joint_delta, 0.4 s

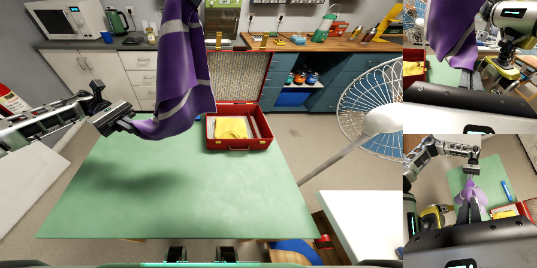R joints 105 25 -54 94 -66 92 -3, 375 6 519, 5 61 -79, 100 -9 0, 4. L joints 59 57 -71 84 -22 92 -99, 373 174 252, -47 -88 -10, -88 47 0, 3. Torso joints 455. Base. Head 0 49. Camera 118 0 526, 66 0 -75, 0 -100 0

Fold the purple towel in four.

R447543515560493457487497 L585587531570453459626498 B500500500
